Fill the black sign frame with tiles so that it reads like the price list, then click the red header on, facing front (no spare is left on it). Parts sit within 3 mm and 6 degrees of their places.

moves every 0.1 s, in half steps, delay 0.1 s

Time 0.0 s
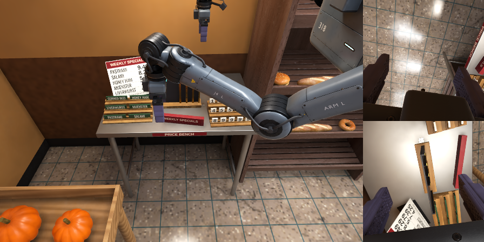C543 R526610517500600500501500400094e591507528 L482622390500600500499500600094e559598354

hold
B501499503
B503497512
B506495525
B508492537
B511490547
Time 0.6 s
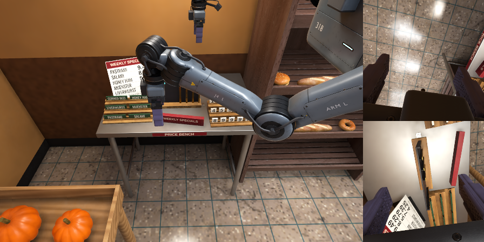C543 R517610513500600500506500400094e585507528 L480622384500600500494500600094e559598353

B513488556
B515486564
B517485570
B518485573
B518485574
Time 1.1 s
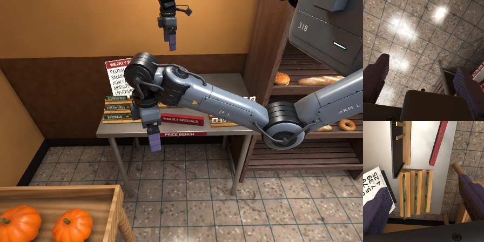C543 R482610491500600500530500405094e547507522 L477622357500600500470500595094e561598346

B517485574
B516485572
B516486567
B514487560
B512489552
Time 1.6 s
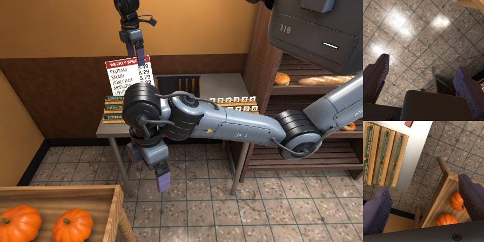C543 R450610456500600500555500416094e503507502 L482622325500600500445500584094e566598338

B510491542
B507493531
B504496519
B502498508
hold
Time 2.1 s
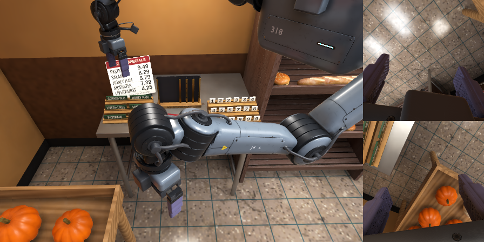C543 R439610438500600500565500424094e483507488 L487622312500600500435500576094e569598334

hold
hold
hold
hold
R519522506500492500500
R539544514501480502500
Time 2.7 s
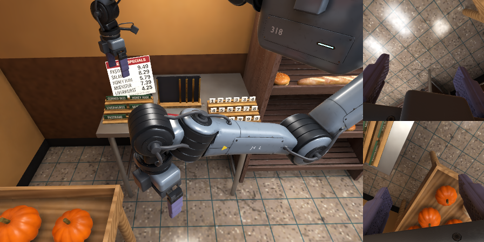C543 R439610438500600500565500424094e482507488 L487622312500600500435500576094e569598334

R552556520502450506500
R556558522501418509500e516512528
R561560521501404509500e517506525
R564558519500402510500e516498516
R566558518497402509500e515490511
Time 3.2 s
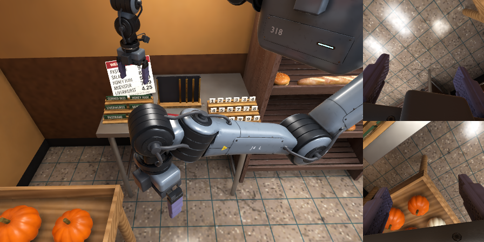C543 R453625443494600500596505471094e486511495 L487622312500600500435500576094e569598334

R567554517496404508500e513488508
R569552516496404508500e508490504
R572550516493404507500e505496504
R576548516492402506500e501502502
R576546516491402504500e496510501
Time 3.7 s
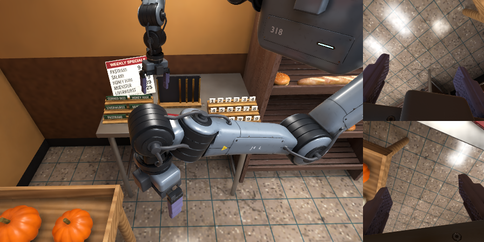C543 R472640447492599488579514559094e489509497 L487622312500600500435500576094e569598334

R581544515488404501500
R582540514490404500500
R583538515490402500500
R586536516491402497500
R588534519491404494500
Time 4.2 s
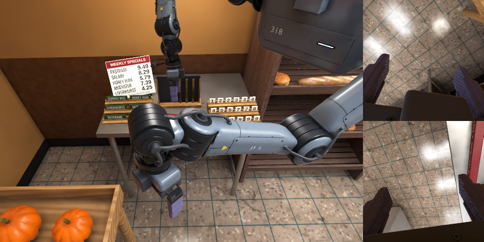C543 R495652451508597477499523597094e487515498 L487622312500600500435500576094e569598334

R590532518493404493500
R590530521494402492500
R590528521496404491500
R590524521497414492500
R590522521500428493500
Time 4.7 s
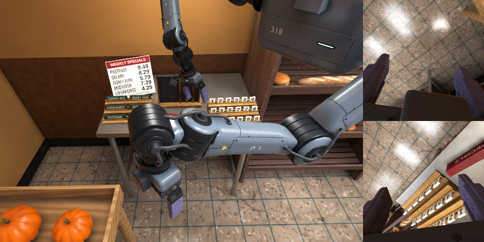C543 R520661457532594490424531557094e486531502 L487622312500600500435500576094e569598334

R585520517501456494500
R577516513
R544508508
R513502501
hold
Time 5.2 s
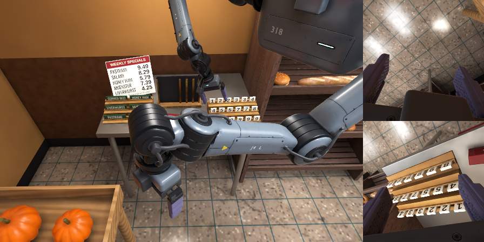C543 R541666461536593502410535527094e492547507 L487622312500600500435500576094e569598334

R500500500
R500500500500500500460
R500500500500500500460
R499504503500504500460
R504520519499522506500
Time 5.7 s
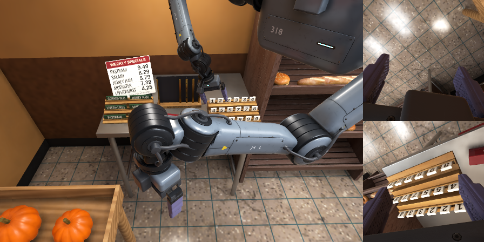C543 R541666461536593502410535528094e492547507 L487622312500600500435500576094e569598334

R507538539500544514500
R506550552504564519460
R504554555506576523460
R504554558510582525468
R503556561513584523500
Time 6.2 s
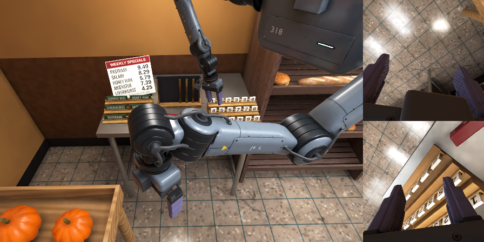C543 R542678473519598490433520572053e494547509 L487622312500600500435500576094e569598334

R506558561518586519500
R508560558520582515500
R506560544515558511500
R504554531509532506500
R501532516504514502500
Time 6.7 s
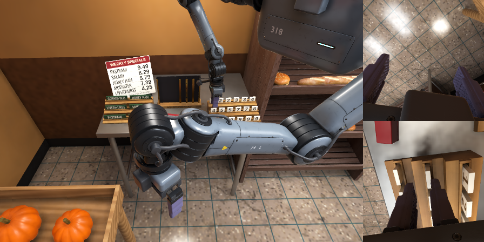C543 R544695487501600499492501600022e508560516 L487622312500600500435500576094e569598334

hold
hold
hold
R500514500
R499526498
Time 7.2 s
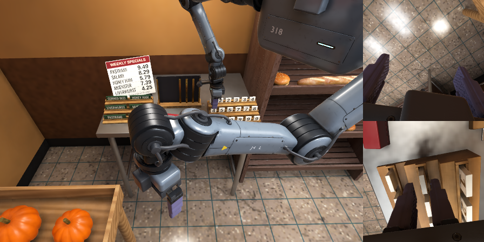C543 R544697489500600500496500600022e510563516 L487622312500600500435500576094e569598334

R501526497
R500520500
R499510503
R500502500
hold
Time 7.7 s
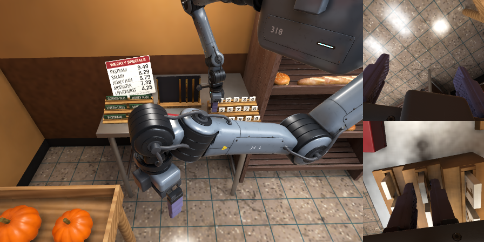C543 R544703488500600500496500600022e513567516 L487622312500600500435500576094e569598334

R500500500500500500478
hold
hold
hold
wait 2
R500486500
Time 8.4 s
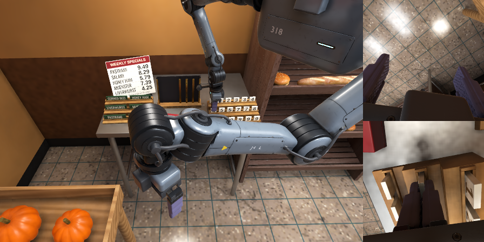C543 R544703488500600500496500600007e513567516 L487622312500600500435500576094e569598334

R500460500
R493436505
R482422512
R466420521
R451426531
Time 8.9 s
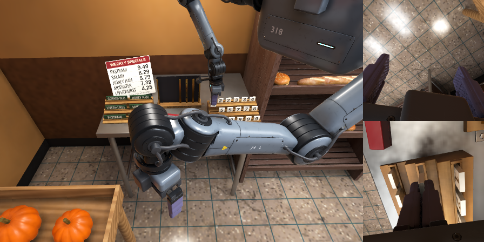C543 R542690490500600500496500600007e505557515 L487622312500600500435500576094e569598334

R443432537500502500500
R439436542
R436438541500502500500e449426450
R437440543500502500500e458426453
R435442543498502501500e464434452
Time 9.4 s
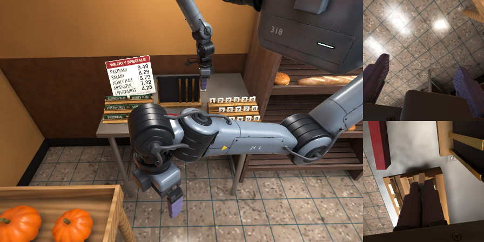C543 R527671500500600500497500600007e487536503 L487622312500600500435500576094e569598334

R434446545500502500500e473444453
R431450545500502500500e475446454
R430454546500502500500
R439474542
R454506532
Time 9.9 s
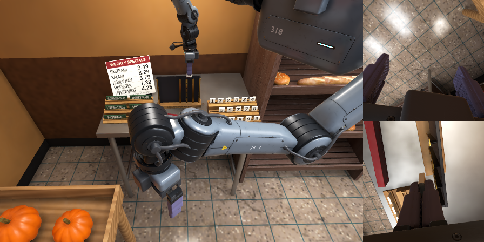C543 R508656513500600500499500600007e479520490 L487621312500600500435500576094e569598334

R474518518
R490510507
hold
hold
hold
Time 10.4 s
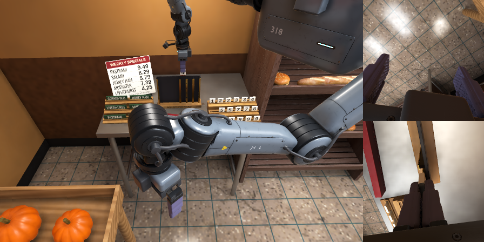C543 R501657517500600500499500600007e480520491 L487622312500600500435500576094e569598334

hold
R503500501
hold
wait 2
R499514498
R497526499
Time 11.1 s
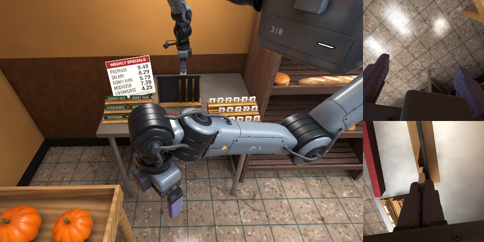C543 R501657517500600500499500600007e480520491 L487622312500600500435500576094e569598334

R499524503
R499518503
R501520502
R500522500500500500515
R497514499
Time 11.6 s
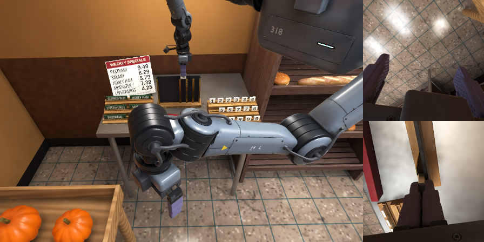C543 R501664518500600500499500600007e481524495 L487622312500600500435500576094e569598334

R500504500
hold
hold
hold
R504496499
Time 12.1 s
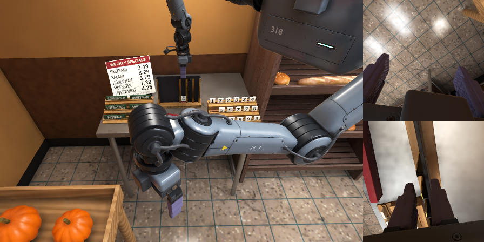C543 R501665518500600500499500600022e482526496 L487622312500600500435500576094e569598334

R523482494
R545470488
R572472482
R595482476500498500500
R604496472
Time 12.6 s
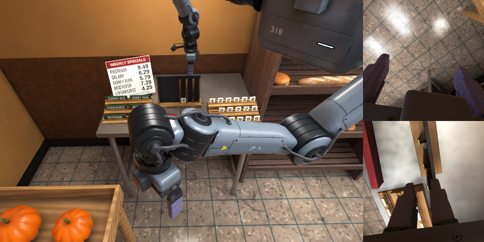C543 R514659514500600500499500600022e481524495 L487622312500600500435500576094e569598334

R604506472498498501500
R603518473
R600532475500498500500
R591550477
R578568480500498500500
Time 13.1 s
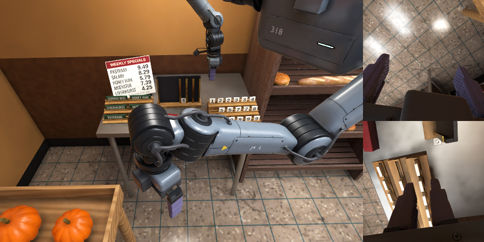C543 R542665507500600500497500600022e490537506 L487622312500600500435500576094e569598334

R559584484500498500500
R541592489
R522586492500498500500
R511570498
R502538499
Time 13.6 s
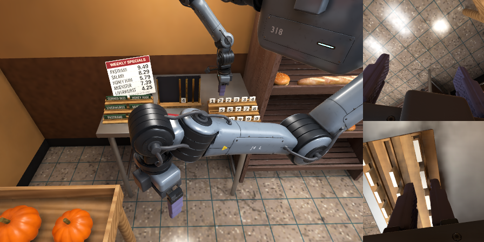C543 R555688503500600500495500600022e507558516 L487622312500600500435500576094e569598334

hold
R498500501
hold
R500502500
R500512500
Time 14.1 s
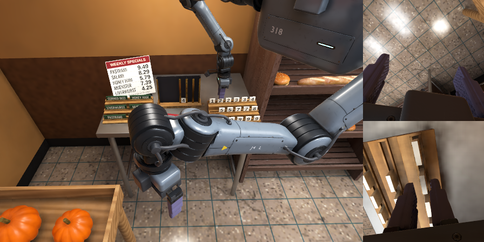C543 R555691503500600500495500600022e510561516 L487622312500600500435500576094e569598334

R500524500
R500528500
R500522500
R500512500
hold
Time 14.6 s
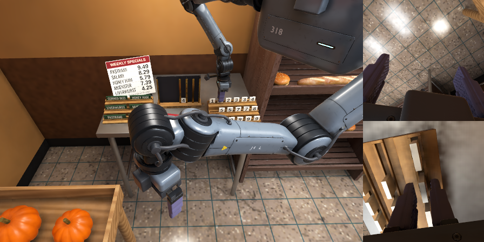C543 R555697503500600500495500600022e512565517 L487622312500600500435500576094e569598334

hold
R500498500500500500478
hold
hold
hold
hold
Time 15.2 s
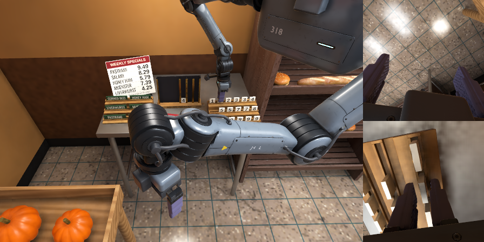C543 R555697503500600500495500600015e512565517 L487622312500600500435500576094e569598334

hold
R500496500
R500468500
R498438501
R493414505500502500500
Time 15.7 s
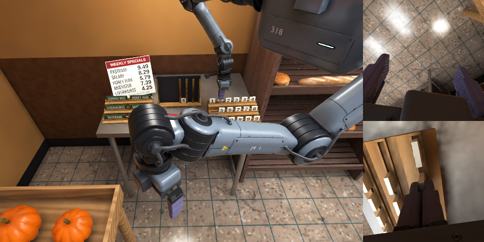C543 R555692503500600500495500600007e511563517 L487622312500600500435500576094e569598334

R486400505
R471400508
R453408513500502500500
R436420520
R422432524498502501500
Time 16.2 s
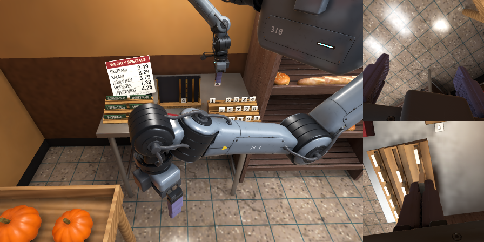C543 R546665506500600500497500600007e496544511 L487622312500600500435500576094e569598334

R413446528500504500500
R406460529e461430447
R401476529500502500500e470436453
R402488531
R420508526
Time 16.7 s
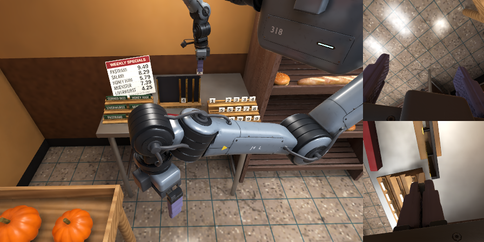C543 R521654514500600500499500600007e482524496 L487622312500600500435500576094e569598334

R444524517
R472518509
hold
R500500500
hold
R500502500
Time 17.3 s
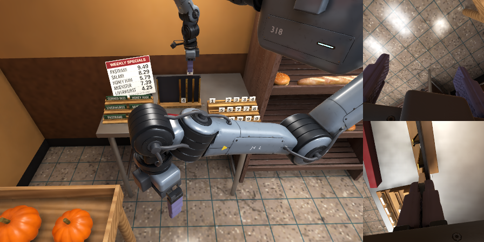C543 R511657517500600500499500600007e481522494 L487622312500600500435500576094e569598334

R502514499
R502524499
R500524500
R499520503
R499520503
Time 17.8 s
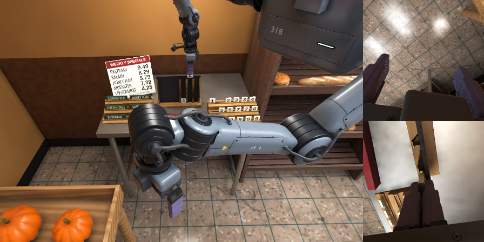C543 R511662517500600500499500600007e483525496 L487622312500600500435500576094e569598334

R498520501500502500515
R500514500
R501504502500500500500
R500500500
hold
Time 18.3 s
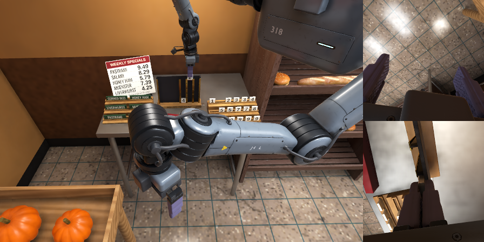C543 R511665518500600500500500600007e484527499 L487622312500600500435500576094e569598334

hold
R502494499
R511474495
R524458489
R552470474500498500500
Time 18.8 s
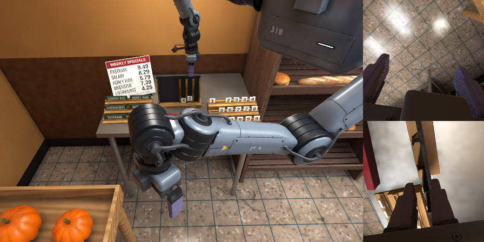C543 R513661517500600500500500600022e483526498 L487622312500600500435500576094e569598334

R579494463
R591516457
R589528456500498500500
R584538457
R583544458500498500500
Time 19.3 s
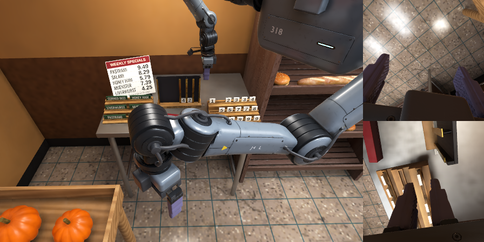C543 R534663506500600500498500600022e487532503 L487622312500600500435500576094e569598334

R579550460
R578554461500498500500
R573558462
R570562464498498501500
R565570467
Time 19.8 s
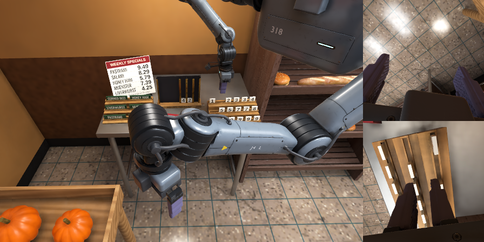C543 R556678495500600500497500600022e503553515 L487622312500600500435500576094e569598334

R558574472
R538570481
R519558489
R508532497
hold
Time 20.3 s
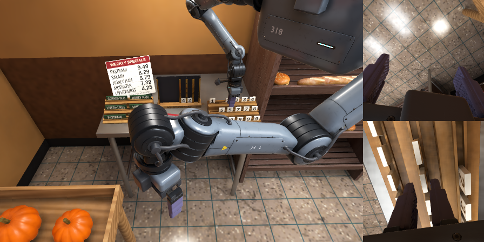C543 R567696489499600500496500600022e520572517 L487622312500600500435500576094e569598334

R498500501
hold
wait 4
R498500501
hold
hold
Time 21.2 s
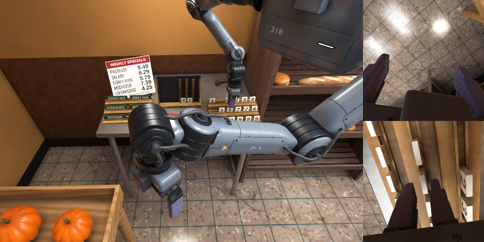C543 R567697489500600500496500600022e520573517 L487622312500600500435500576094e569598334

hold
R500514500
R502526499502498499500
R502526499
R500522500500500500500
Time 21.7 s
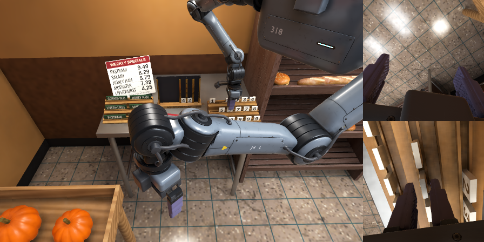C543 R567700489500600500495500600022e521574516 L487622312500600500435500576094e569598334

R500512500
hold
hold
R500500500500500500478
R501500502
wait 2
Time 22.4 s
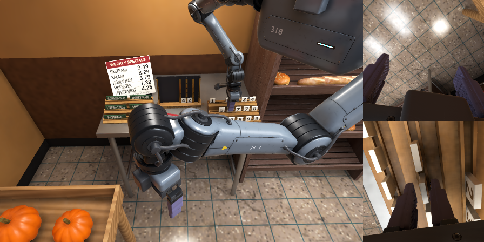C543 R567703489500600500495500600022e522576516 L487622312500600500435500576094e569598334

hold
hold
R500484500
R499456498
R493432505
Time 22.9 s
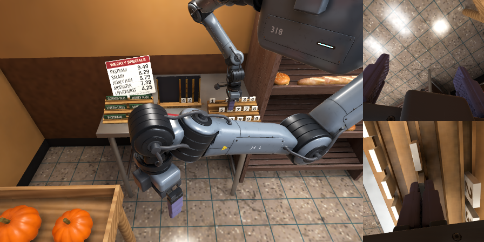C543 R567701489500600500495500600007e522575516 L487622312500600500435500576094e569598334

R482418512
R465416519
R449422528500502500500
R439428535
R435434540500502500500
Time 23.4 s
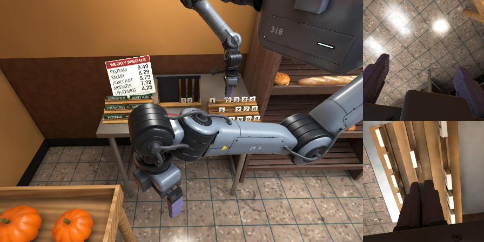C543 R560680494500600500496500600007e508558516 L487622312500600500435500576094e569598334

R431438540
R428442540498502501500
R426444541498504501500
R427448545
R424454545
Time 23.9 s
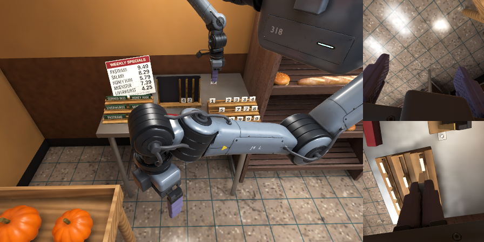C543 R540662505500600500499500600007e490537506 L487622312500600500435500576094e569598334

R421460547500502500500
R430480543
R450508530
R470520516
hold
